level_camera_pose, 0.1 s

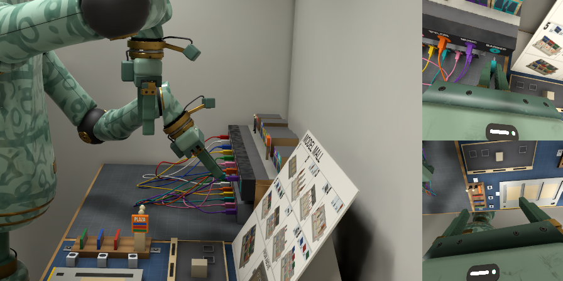R -115 240 1171, 0 100 0, 18 0 -98, 110. L 26 395 1391, 64 77 3, 3 1 -100, 11. Base. Camera 539, 1 23 97, 100 -3 0
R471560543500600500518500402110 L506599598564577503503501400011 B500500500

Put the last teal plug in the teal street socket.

L506599598564577502503501400000
